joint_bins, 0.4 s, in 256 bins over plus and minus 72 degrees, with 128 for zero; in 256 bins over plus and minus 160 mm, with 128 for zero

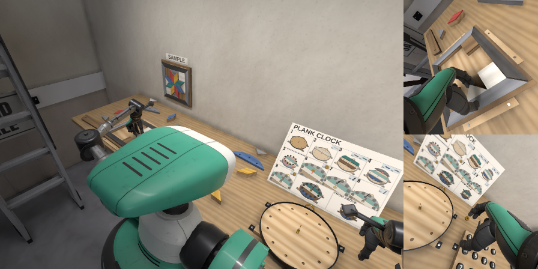R joints 116 108 -73 124 93 -81 16, 399 -426 181, 0 0 -100, 100 2 0, 65, tips 15 7 125, 24 87 125, 6 87 125, -10 40 66, -22 40 59. L joints 101 93 -85 77 69 -87 75, 415 678 36, 1 -27 -96, -1 -96 27, 42, tips 14 -18 124, 24 -75 126, 6 -75 126, -10 -40 66, -21 -39 59. Torso joints 171. Base. Camera -143 -274 764, 63 53 -57, 65 -76 2

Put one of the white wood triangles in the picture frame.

128 128 128 128 128 128 128 173 128 128 128 128 128 128 128 128 128 128 128 128 128 128 128 129 128 130 127 127 125 126 109 128 128 128 128 128 128 128 129 127 128 128 128 128 128 128 128 128 128 128
